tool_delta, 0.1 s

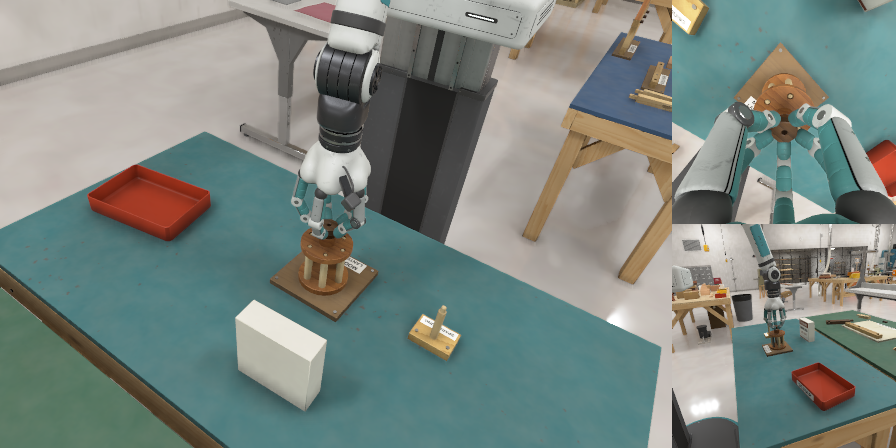R 37 485 593, -1 100 0, -73 0 68, 24, tips 0 -20 145, 20 -5 146, 12 17 145, -11 16 145, -19 -6 145. Camera 617, 6 63 77, 100 -10 0

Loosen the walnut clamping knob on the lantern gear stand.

R499500499501500447485t500515492i475506484m487483488r514481485l522507486
